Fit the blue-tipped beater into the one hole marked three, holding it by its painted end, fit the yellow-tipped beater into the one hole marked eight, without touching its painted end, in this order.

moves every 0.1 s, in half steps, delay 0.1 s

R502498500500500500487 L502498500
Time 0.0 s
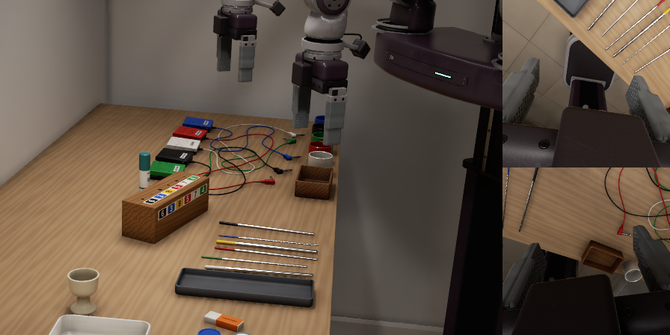C518 R493597683501600500456500590094e536485692 L530600590501600500455500589094e572487602

R503508492500502500500
R504526480500506500474
R503548464500512500500
R504564450500516502488
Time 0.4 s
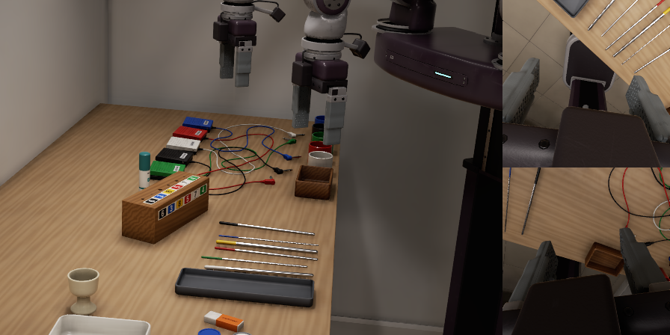C518 R493601680501600500459500591068e535487690 L530599590501600500455500589094e571488602

R505574440500518502500
R505578438498520502487
R505582438498520502500
R503582436498522502487
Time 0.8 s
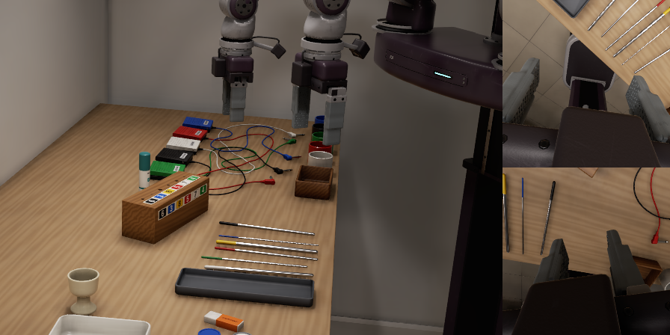C518 R494618668501600501472500596043e528498681 L530599590501600500455500589094e571487602

R505580436498522502500
R505580438498522502500
R505580438498522502500
R505582436498522502500
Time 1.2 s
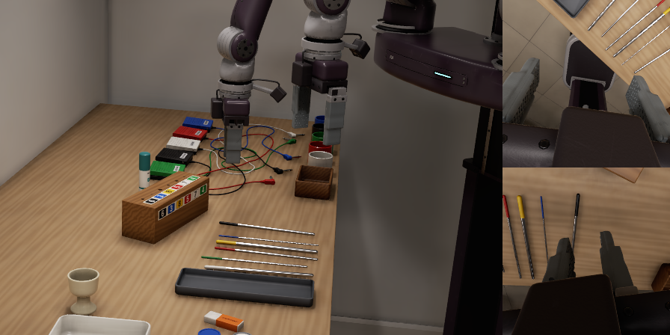C518 R495636654501600501489499599030e523514670 L530599590501600500455500589094e572487602

R503580438498522502500
R503574442498522502500
R504562452498520502500
R503544464498514502500
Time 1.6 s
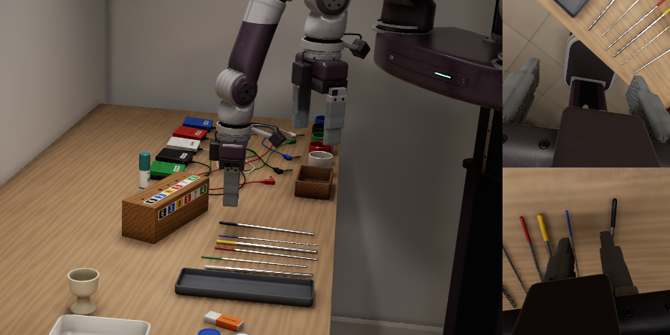C518 R496654641501600501505499600030e522532660 L530599590501600500455500589094e572487602

R502524478498508502500
hold
R502500500
hold
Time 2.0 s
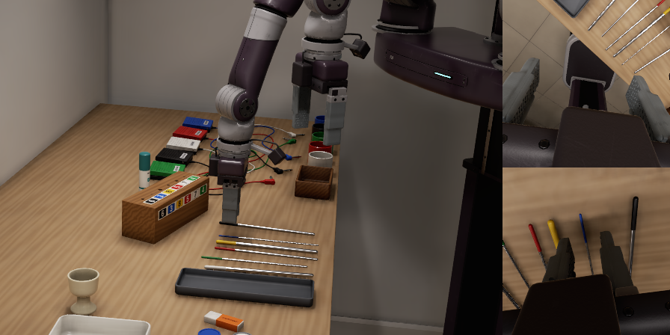C518 R496658637500600501511499599030e522539657 L530599590501600500455500589094e572487602

hold
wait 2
R502496502
hold
hold
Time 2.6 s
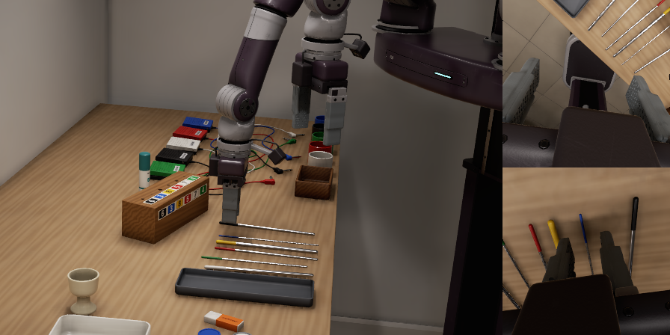C518 R496658637500600500510500599030e522539657 L530599590501600500455500589094e572487602

R502500500500500500483
R502514498
R502530496500502500500
R500536496
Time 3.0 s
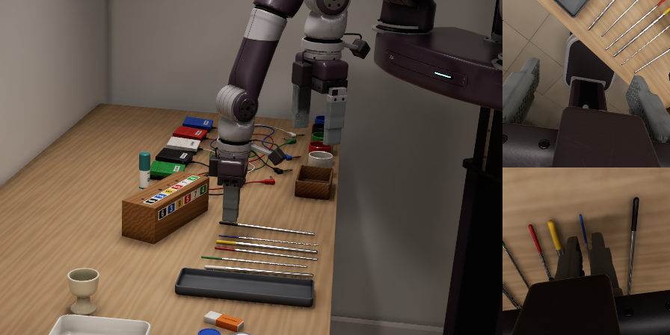C518 R496660637500600500510500599013e522540657 L530599590501600500455500589094e572487602

R500536498
R500528498
R502518500
R502508500
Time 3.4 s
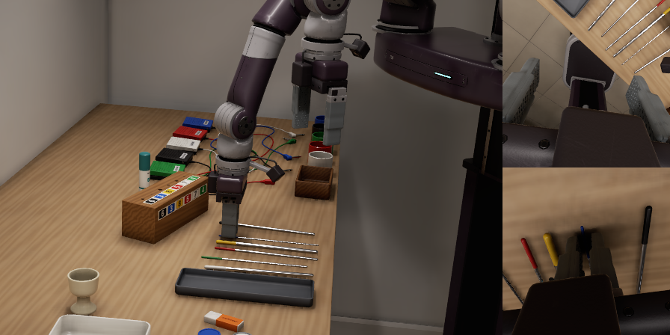C518 R496668637501600501511499599013e522548656 L530599590501600500455500589094e572487602

hold
hold
hold
R502502502
R502500502500502500487
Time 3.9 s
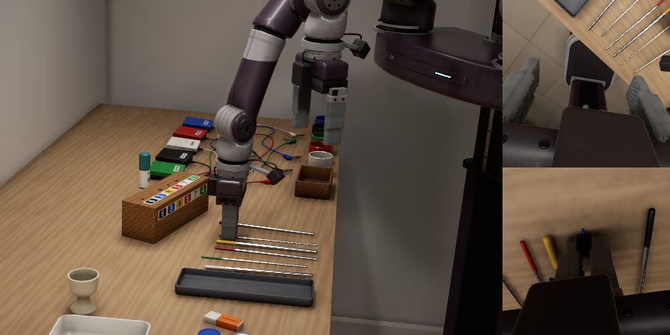C518 R496668637500600500511500599013e522549656 L530600590501600500455500589094e571487602

hold
hold
hold
R502496500
R502478500500498502500
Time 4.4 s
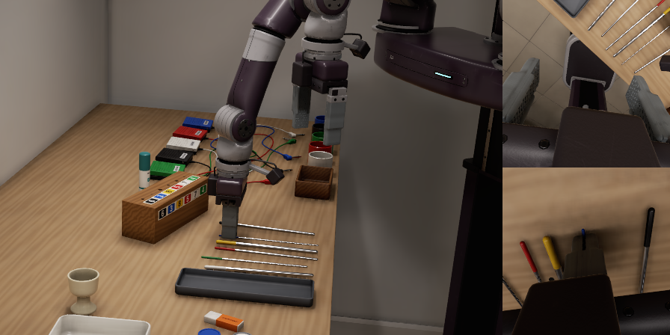C518 R496668637500600500512499599002e522549656 L530599590501600500455500589094e572487602

R500456502498498504500
R494442501493496511500
R486436503486492519500
R480440502484488525500
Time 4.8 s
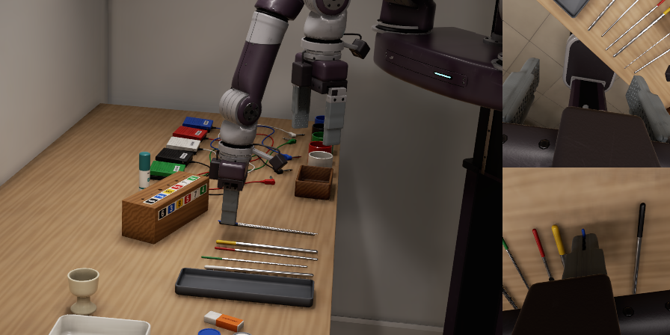C518 R494659637494600496509505599002e523540657 L530599590501600500455500589094e572487602

R478448502484488527500
R478452502484488529500
R478452502485488531500
R478450502487488531500
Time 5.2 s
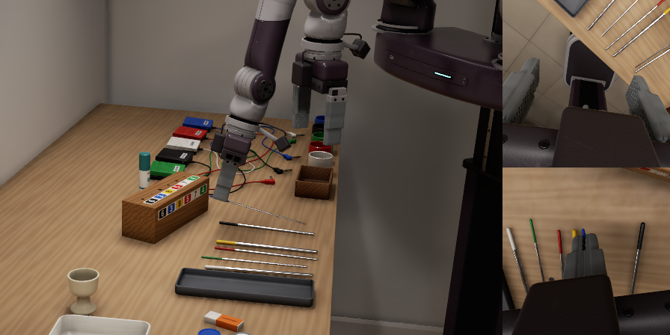C518 R489647637474595482497518598002e525528661 L530599590501600500455500589094e572487602

R478448504487490531500
R480448504489490531500
R480448504489490533500
R480448502491490533500
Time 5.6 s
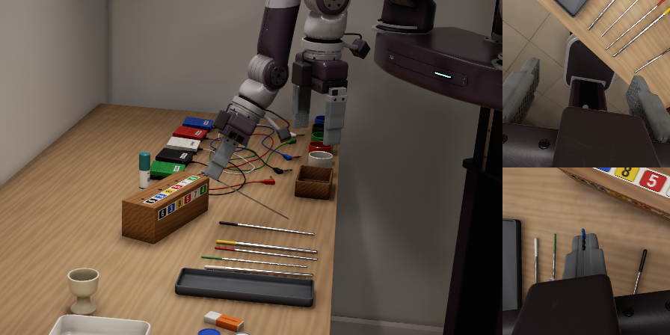C518 R484636637455584470484525596002e527521665 L530599590501600500455500589094e572487602

R480450502491492533500
R480450504491494535500
R480448504493494536500
R480448504497498536500
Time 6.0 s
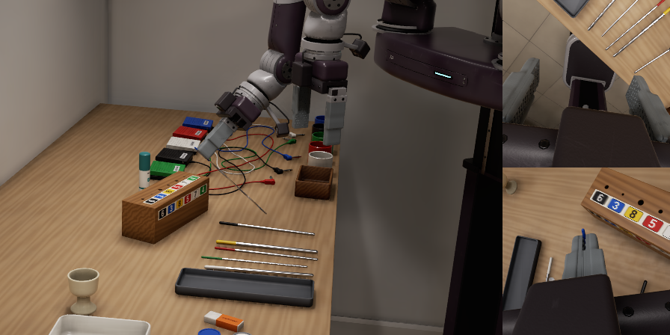C518 R480625638437568462471526592002e529518668 L530599590501600500455500589094e571488602

R482448504499500536500
R480448504499502538500
R479450506501506538500
R481450506501510536500
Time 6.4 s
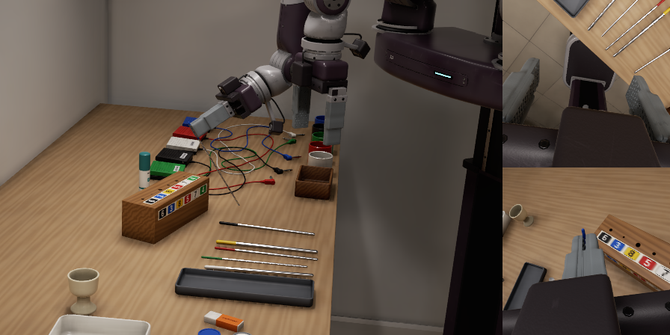C518 R475614639421548461465518592002e532517668 L530599590501600500455500589094e571487602

R483450507501512534500
R481454508503514534500
R477458508503516532500
R467464505501520530500
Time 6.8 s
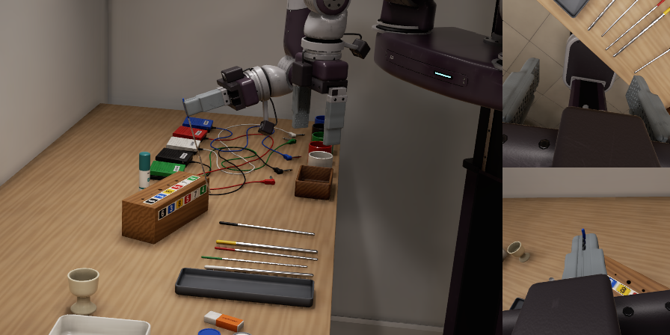C518 R470603641409527469470507595002e534519666 L530599590501600500455500589094e571487602

R458474502501522530500
R448484502502522528500
R446496501502522524500
R462510501501516516500
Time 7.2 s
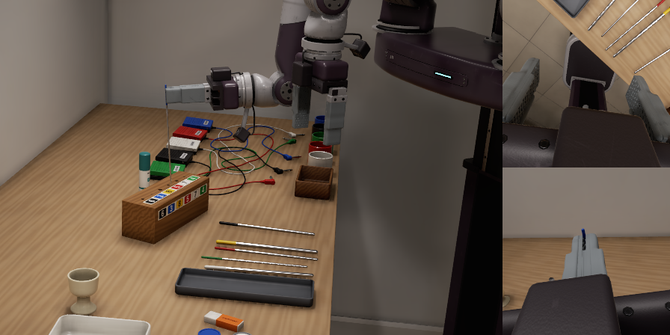C518 R460598641401506485485501599002e533527662 L530599590501600500455500589094e571487602

R480522500499508508500
R494516501
hold
R504500500500500500500
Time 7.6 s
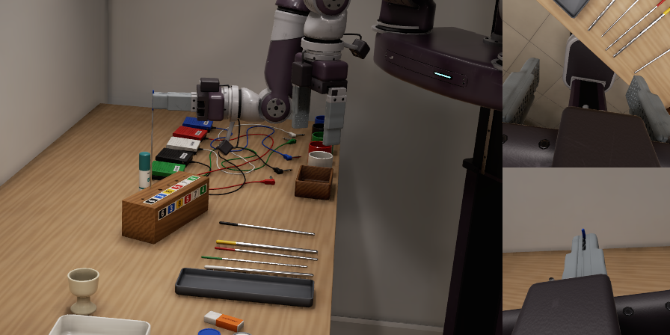C518 R455602641400500491491500600002e530536660 L530599590501600500455500589094e572487602

hold
hold
R502506498
R502512498
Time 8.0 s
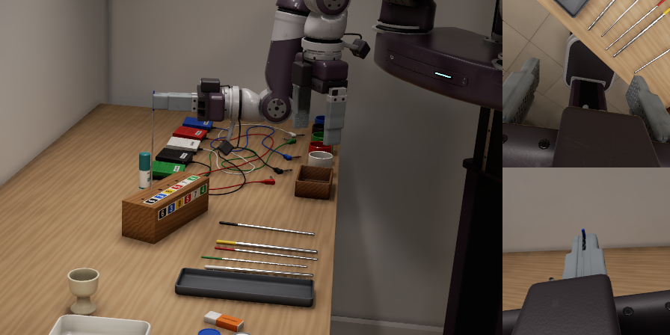C518 R455602641400500491491500600002e530536660 L530599590501600500455500589094e572487602

R502512500
R502510500
R504510500
R502510500
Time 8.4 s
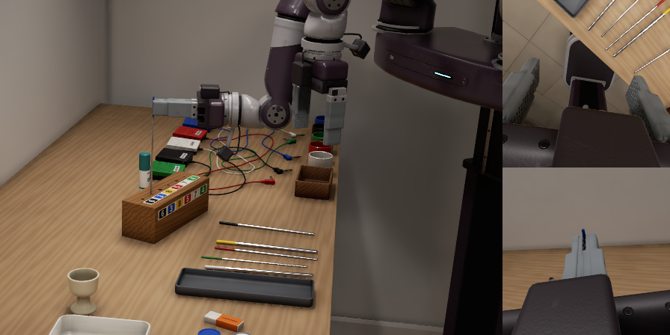C518 R455605641400499491491500600002e530539659 L530599590501600500455500589094e572487602

hold
hold
hold
hold
hold
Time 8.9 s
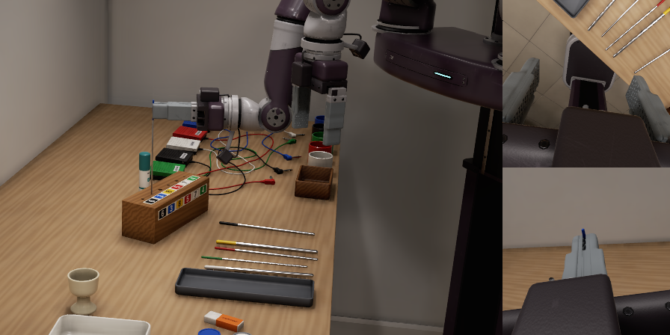C518 R455606641400500491491499600002e530540659 L530599590501600500455500589094e572487602

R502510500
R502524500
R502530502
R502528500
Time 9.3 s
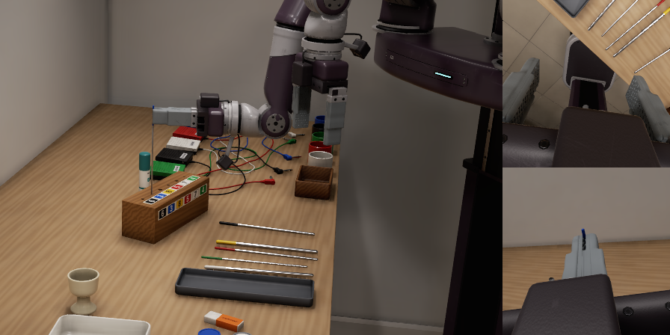C518 R455610641400500491491499600002e530543659 L530599590501600500455500589094e572487602

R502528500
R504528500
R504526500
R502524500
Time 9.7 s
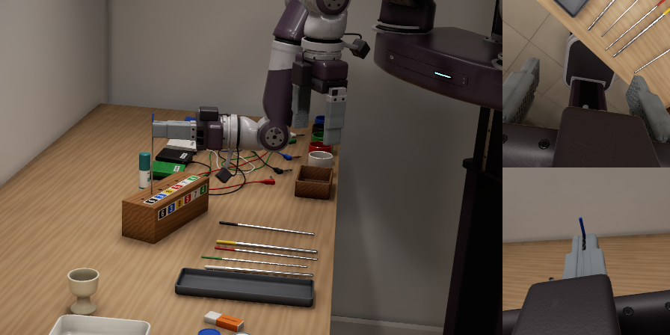C518 R455616641400500491491499600002e530550659 L530599590501600500455500589094e572487602

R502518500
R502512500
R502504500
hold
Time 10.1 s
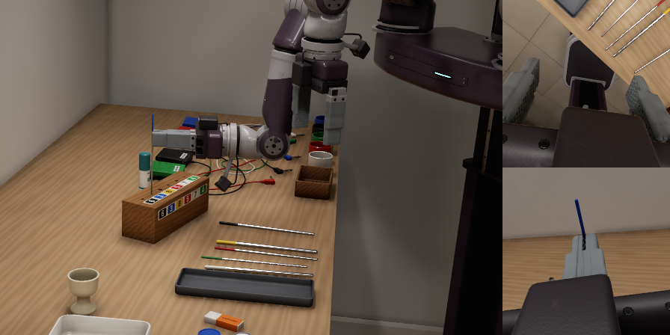C518 R455620641400500491491499600002e530554659 L530599590501600500455500589094e572487602

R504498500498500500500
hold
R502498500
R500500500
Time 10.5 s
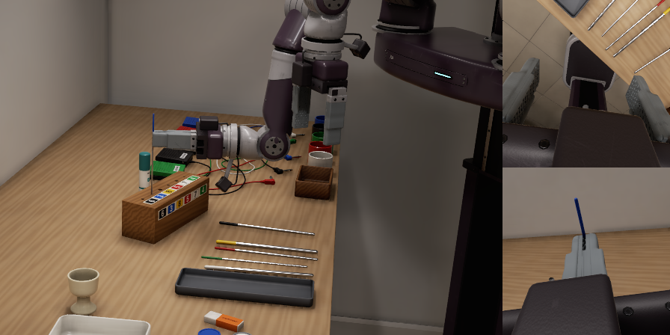C518 R456620641400500491491500600002e530554659 L530599590501600500455500589094e572487602

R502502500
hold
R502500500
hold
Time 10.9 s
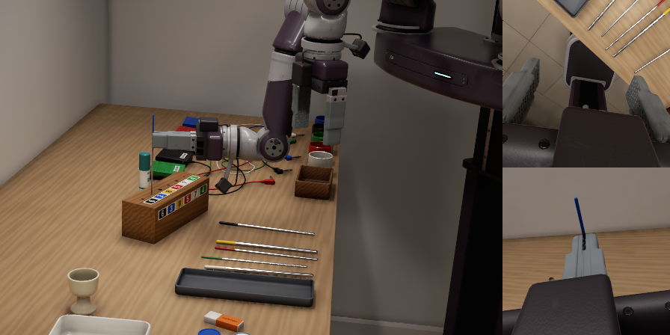C518 R456621641400500491491500600002e530555659 L530599590501600500455500589094e572487602

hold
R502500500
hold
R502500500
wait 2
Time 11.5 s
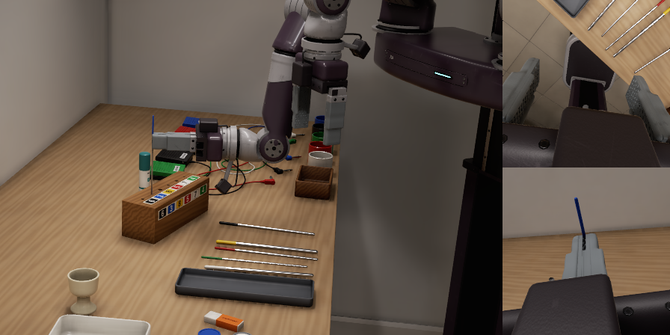C518 R455622641400500491491500600002e530555659 L530599590501600500455500589094e572487602

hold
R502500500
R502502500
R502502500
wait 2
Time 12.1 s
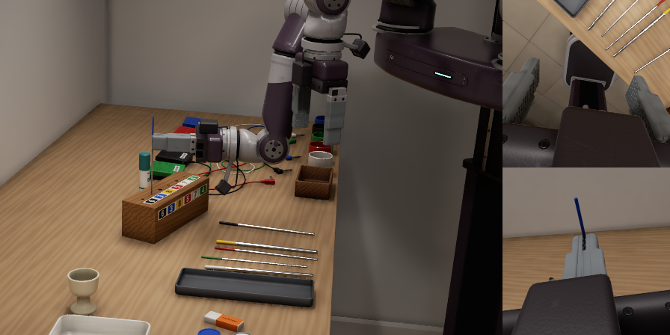C518 R455622641400500491491500600002e530556659 L530599590501600500455500589094e572487602

hold
R502498500500500500514
hold
hold
hold
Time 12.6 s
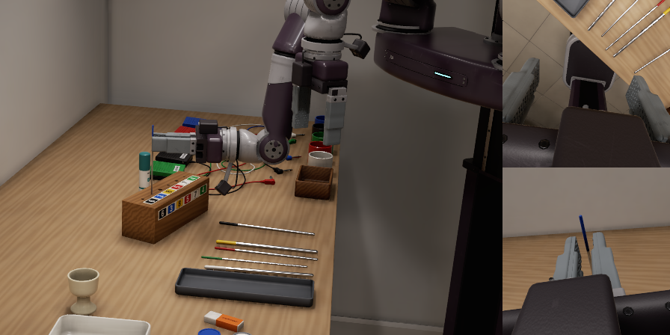C518 R455622641400500491491499600016e530556659 L530599590501600500455500589094e572487602

R498494502
R492484501
R492482499
R496488500
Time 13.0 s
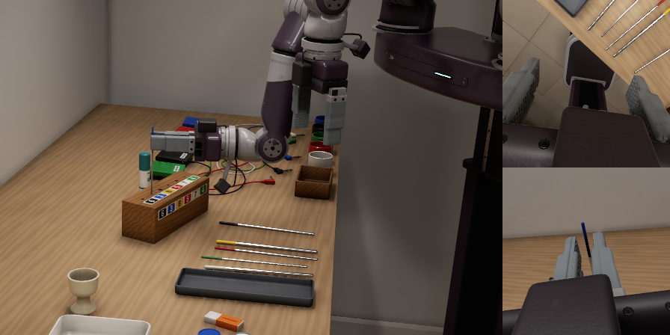C518 R454621641400500491491500600016e529555659 L530599590501600500455500589094e572487602

hold
hold
hold
R502498502500500500484
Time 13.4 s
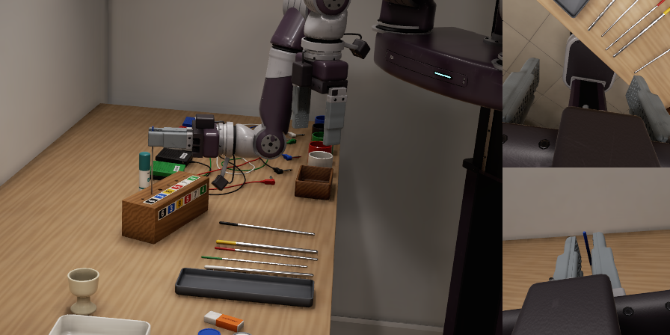C518 R454620641400500491491500600016e529554659 L530599590501600500455500589094e572487602

hold
R502498502
R502496502
R502484502
R502468502
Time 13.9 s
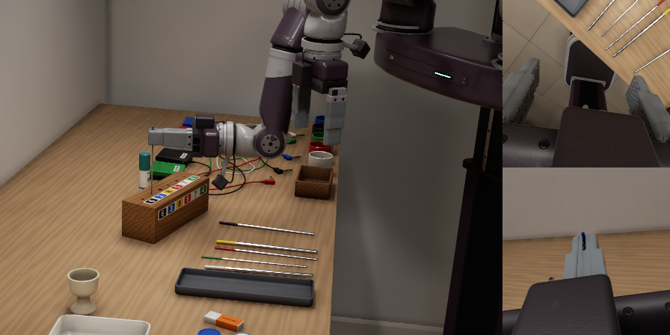C518 R454619641400500491491500600002e529554659 L530599590501600500455500589094e572487602

R502458502
R502454500
R502452500
R502452500
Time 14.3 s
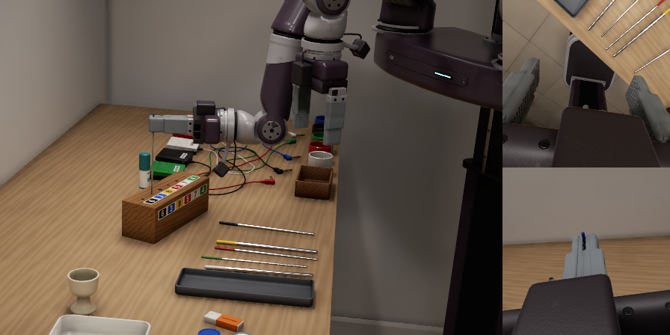C518 R454612641400500491491500600002e529546659 L530599590501600500455500589094e572487602

R502460502
R500468502
R500478500
hold
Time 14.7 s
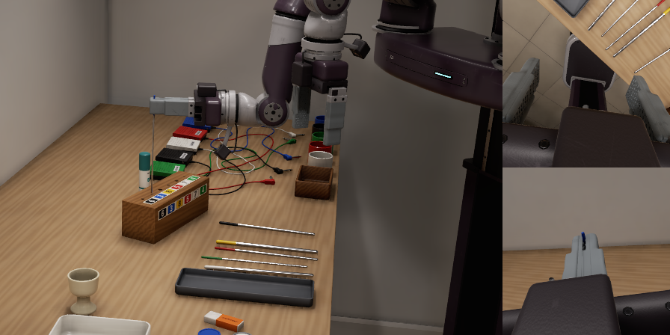C518 R454603641400500491491500600002e530538660 L530599590501600500455500589094e572487602

hold
hold
R504506502
R504514502
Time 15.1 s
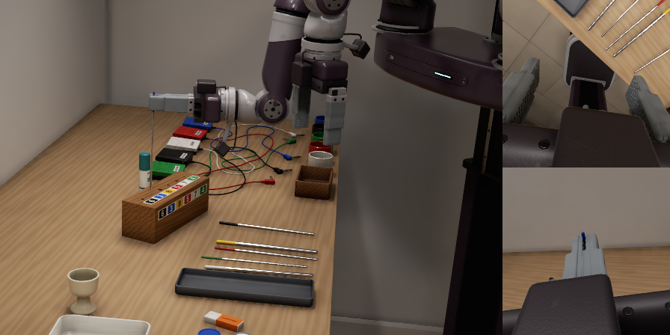C518 R454603641400500491491500600002e530537660 L530599590501600500455500589094e572487602

R502516500
R502512500
hold
hold
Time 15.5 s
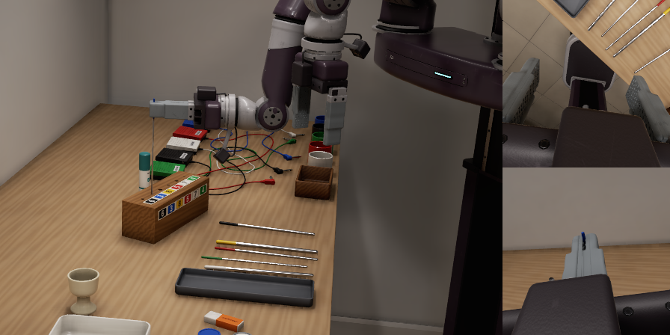C518 R454606641400500491491500600002e529540659 L530599590501600500455500589094e572487602

R502498500
hold
R502500500
R502510500
R502522502
R502528502
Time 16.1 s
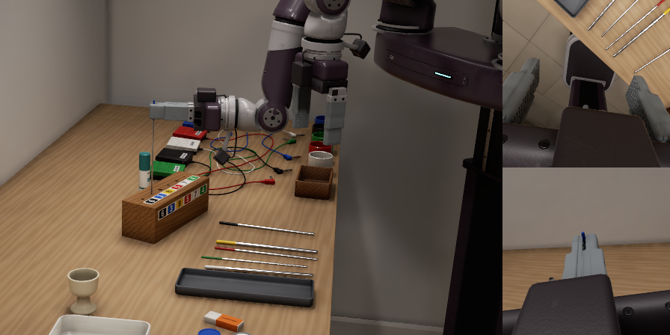C518 R454607641400500491491500600002e529541659 L530599590501600500455500589094e572487602

R502530500
R502528500
R504528500
R504526502
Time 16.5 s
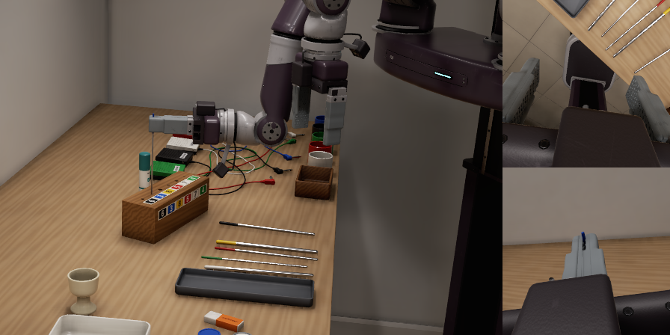C518 R454614641400500491491500600002e529548659 L530599590501600500455500589094e572487602

R502522502
R502518500
R502512500
hold
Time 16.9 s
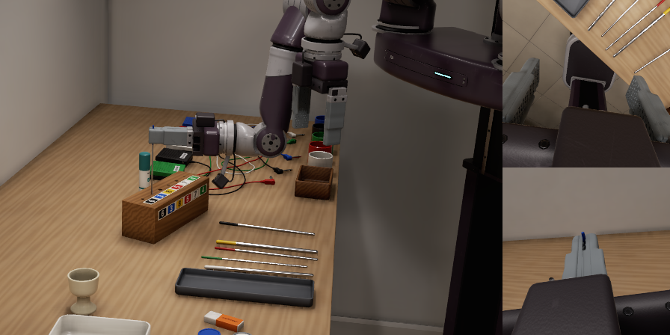C518 R454619641400500491491500600002e529554659 L530599590501600500455500589094e572487602

R504504502
hold
hold
R502504500500500498528
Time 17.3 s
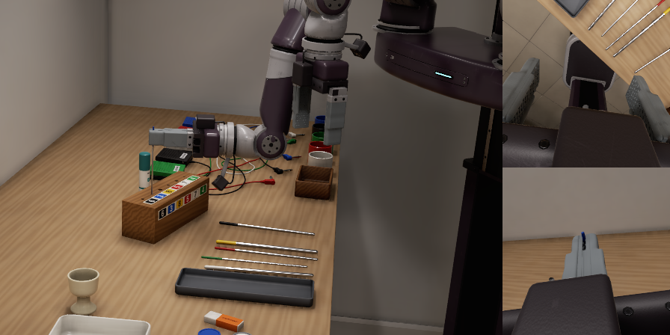C518 R454620641400499491491500600002e529554659 L530599590501600500455500589094e571487602

hold
R502502502
hold
R516496503
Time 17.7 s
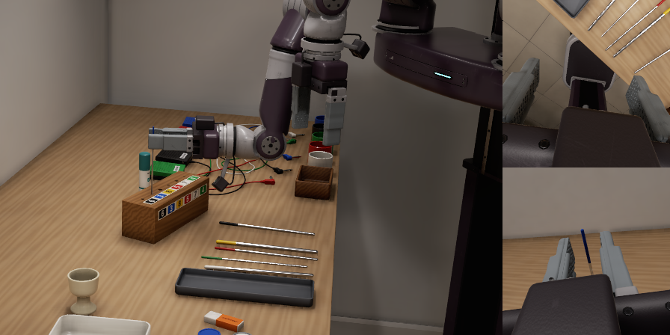C518 R454620641400500491491500600030e529554659 L530600590501600500455500589094e571488602

R536494503
R552498500498494496500
R559508495497486488500
R553516490496482480500
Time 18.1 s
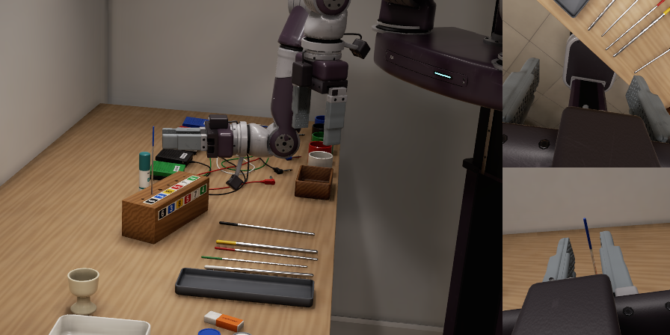C518 R460620641401502489489500599030e531552658 L530599590501600500455500589094e572487602

R539520485496480476500
R531524485494478471500
R529526484495478469500
R529526484495480469500
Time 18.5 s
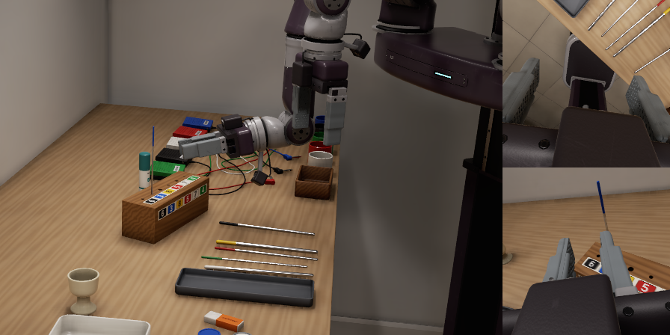C518 R471625638406522472474508596030e533545659 L530599590501600500455500589094e571487602

R531524487495482467500
R533524487495484465500
R533526487495486465500
R533526487497488464500
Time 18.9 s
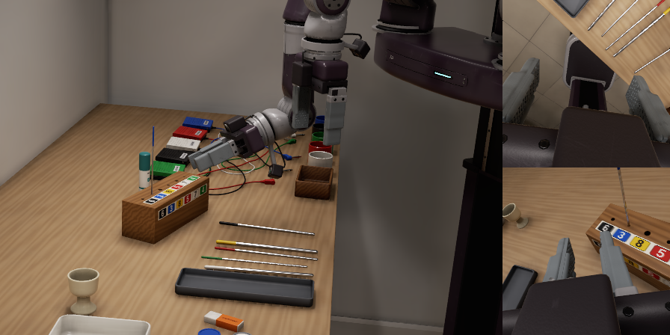C518 R477631635418542460466520592030e531539662 L530599590501600500455500589094e571487602

R533526487497492464500
R535526487499496464500
R537526487501498462500
R539526489503500462500
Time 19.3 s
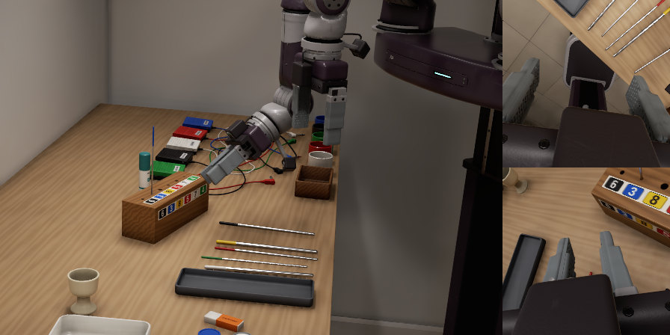C518 R485637632434561456469530590030e530534662 L530599590501600500455500589094e571487602

R539526489507502462500
R539528489509506463500
R539526489509508465500
R541526489511508467500
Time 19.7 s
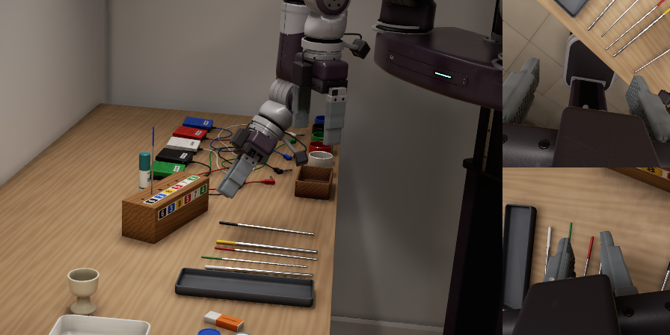C518 R493644630452579462481532593030e531530660 L530599590501600500455500589094e571487602

R541526491513508467500
R541526491515510467500
R539524491517510467500
R541524491519510469500
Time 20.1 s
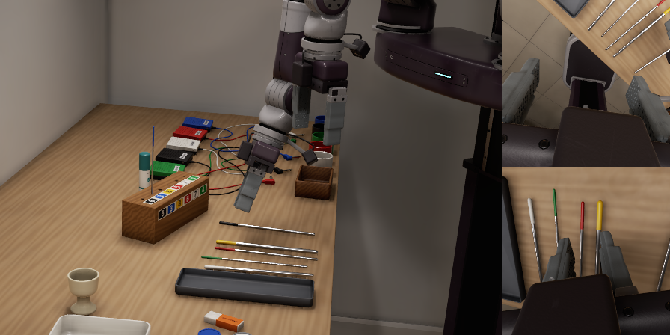C518 R502650627471592474495525597030e532529655 L530599590501600500455500589094e572487602

R541524491519512469500e495512467 Le498502502
R541524491518512471500e487514459 Le500502500
R539524493520510476500e493518463
R533518493520508482500e502522472
